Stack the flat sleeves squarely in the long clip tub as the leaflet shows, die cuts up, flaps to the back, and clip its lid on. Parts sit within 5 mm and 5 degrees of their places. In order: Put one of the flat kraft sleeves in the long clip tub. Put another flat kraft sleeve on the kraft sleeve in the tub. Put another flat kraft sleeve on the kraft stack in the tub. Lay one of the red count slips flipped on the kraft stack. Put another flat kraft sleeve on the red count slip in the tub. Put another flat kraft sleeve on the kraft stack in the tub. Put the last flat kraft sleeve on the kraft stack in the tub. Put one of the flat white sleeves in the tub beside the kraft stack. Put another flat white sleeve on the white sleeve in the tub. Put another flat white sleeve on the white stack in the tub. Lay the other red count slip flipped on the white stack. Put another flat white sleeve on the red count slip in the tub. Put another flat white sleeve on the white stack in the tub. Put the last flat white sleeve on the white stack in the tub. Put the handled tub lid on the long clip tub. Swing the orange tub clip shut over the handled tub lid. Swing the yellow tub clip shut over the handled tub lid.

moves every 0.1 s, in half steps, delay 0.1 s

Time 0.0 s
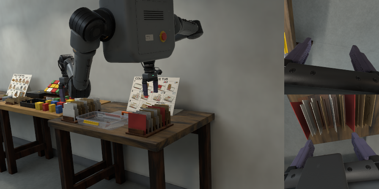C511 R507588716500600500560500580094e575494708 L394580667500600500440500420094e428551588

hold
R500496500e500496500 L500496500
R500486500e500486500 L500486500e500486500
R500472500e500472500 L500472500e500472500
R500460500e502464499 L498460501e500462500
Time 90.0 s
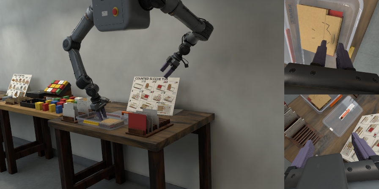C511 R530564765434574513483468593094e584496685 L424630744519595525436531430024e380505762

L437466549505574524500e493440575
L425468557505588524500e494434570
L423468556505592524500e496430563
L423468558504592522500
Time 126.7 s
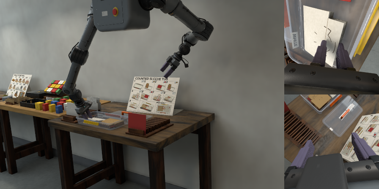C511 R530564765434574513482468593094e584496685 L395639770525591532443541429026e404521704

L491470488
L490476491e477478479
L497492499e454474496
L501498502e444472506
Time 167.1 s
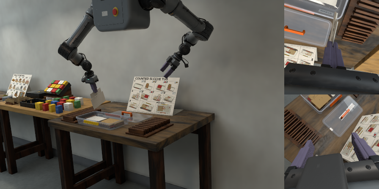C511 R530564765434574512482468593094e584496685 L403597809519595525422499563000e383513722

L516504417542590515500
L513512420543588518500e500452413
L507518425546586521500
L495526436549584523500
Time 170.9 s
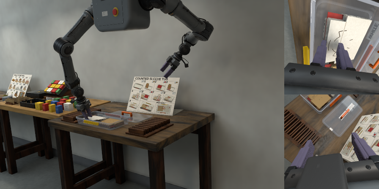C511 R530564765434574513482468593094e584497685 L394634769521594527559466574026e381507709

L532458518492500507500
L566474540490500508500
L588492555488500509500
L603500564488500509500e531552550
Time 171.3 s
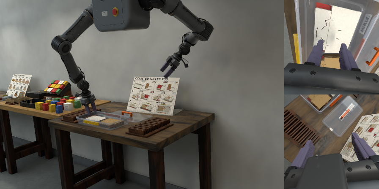C511 R529564765434574513483468593094e584496685 L404627775516597520560474576040e378504708

L605502566488502509500e542558557
L609502564488502509500e549558565
L608500567488500509500e558558570
L608498567488500509500e569558572
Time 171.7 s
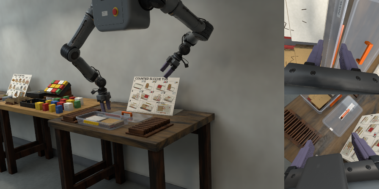C511 R530564765434574513482468593094e584496685 L427628789509599512562485577040e387516721

L606502563488500509500e580554577
L604514562488500509500e588546583
L596524558490500508500e592536583
L572526544492500507500
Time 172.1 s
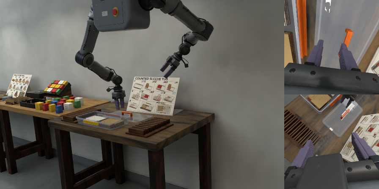C511 R530564765434574513483468593094e584496685 L451630803503600503563496578040e404528738

L544526526
L517516511
L503504503500500500500
hold
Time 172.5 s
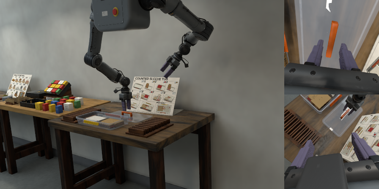C511 R530564765434574513482468593094e584496685 L459634808500600500563500578040e416531749

hold
L499522498
L499542498
L500538500
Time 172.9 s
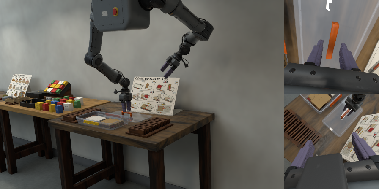C511 R530564765434574513482468593094e584496685 L459637808500600500563500578040e416531750

L500526500
L498514501
hold
L500500500
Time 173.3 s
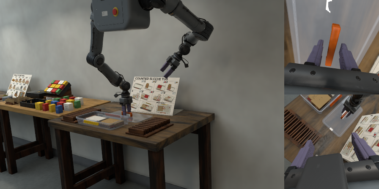C511 R530564765434574513482468593094e584496685 L459642808500600500563500578040e419531753

L500500500500502500460
hold
L500500500500500500500
hold
hold
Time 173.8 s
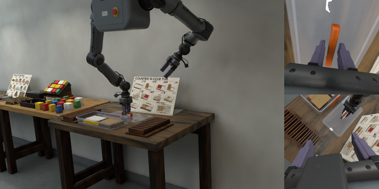C511 R530564765434574513482468593094e584496685 L459642808500600500563500577025e419531753

hold
hold
hold
L500480500
L500458500
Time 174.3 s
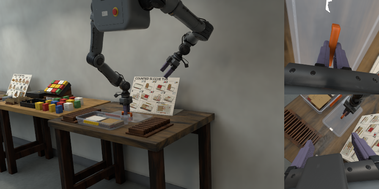C511 R530564765434574513482468593094e584496685 L459642808500600500563500578015e419531753

L500432500
L497416497e482502456
L483434483
L465464464
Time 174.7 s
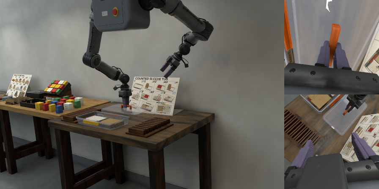C511 R530564765434574513482468593094e584496685 L458626807500600501563499578015e414531746

L445486444
L433496429499498498500
L429500422
L427500423501500497500e438462431
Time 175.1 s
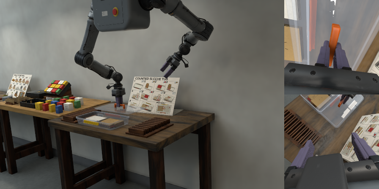C511 R530564765434574512482468593094e584496685 L446623794501600500563499578015e404528733

L425500423e440458430
L424502421501500497500e442454436
L427506424e450452444
L434508431e459454451
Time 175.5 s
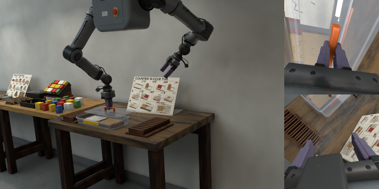C511 R530564765434574513482468593094e584497685 L429624777502600501563498578015e391519719

L451508448e472466465
L469506467
L486504486
hold
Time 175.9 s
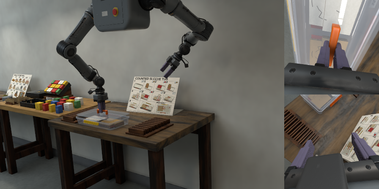C511 R530564765434574513482468593094e584496685 L419625767503600501563498578015e384511711

hold
hold
L500506500501498497500
L500514500
L500512500
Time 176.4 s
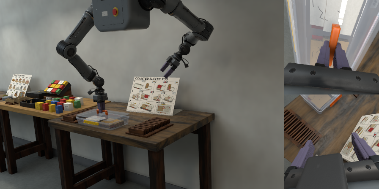C511 R530564765434574513482468593094e584496685 L419626767503600501562497578015e384511711

L499506503
L494502500
L491502499
L493504498499500503500
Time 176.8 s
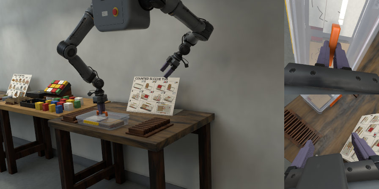C511 R530564765434574513482468593094e584496685 L419628767504600502562496578015e385512711

L500506500498500505500
L503508501
L503508501499500503525
hold
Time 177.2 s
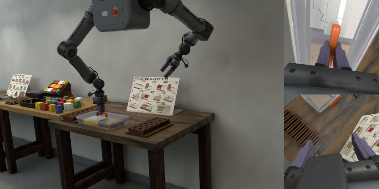C511 R530564765434574513482468593094e584496685 L418629767501600501562499578015e385513712

hold
hold
hold
hold
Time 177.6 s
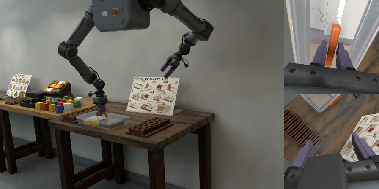C511 R530564765434574513482468593094e584496685 L418630767500600500562500578033e385513713

hold
hold
L500490500493500505540
L504478505486500509500
L520478525477500519500
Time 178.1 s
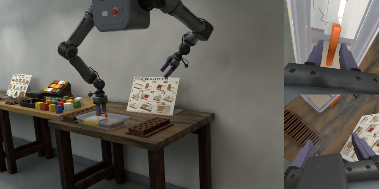C511 R530564765434574513482468593094e584496685 L418629766499600498562502578040e386513713

L532482541467500527500
L546488562465500528500e634590587
L553496570465500528500e657578596
L553506562464500528500e645550609
